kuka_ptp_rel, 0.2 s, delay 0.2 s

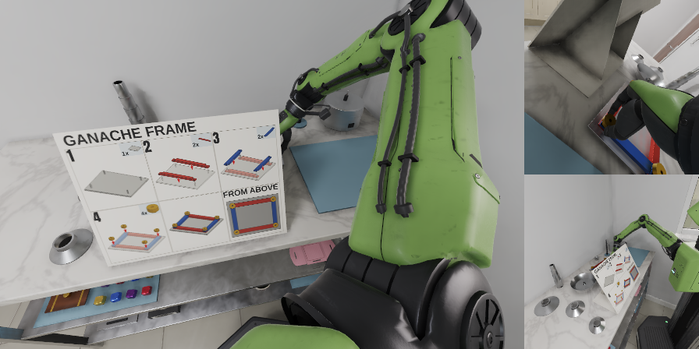R joints -45 127 82 53 70, 478 -392 41, 0 0 -100, 31 95 0, 11, tips 12 28 125, 18 65 125, 7 44 71, -10 42 64. Torso joints 599. Base. Head -38 48. Camera 113 -49 492, 53 -41 -74, -62 -79 0

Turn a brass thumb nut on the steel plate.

PTP_REL {A1 -0.04, A2 0.01, A3 -0.05, A4 0.02, A5 -0.01}
GRIP(19.6)
SET_thumb({thumb_x -1.8, thumb_y -3.3, thumb_z -0.8})
SET_index({index_x 1.7, index_y 3.4, index_z 0.1})
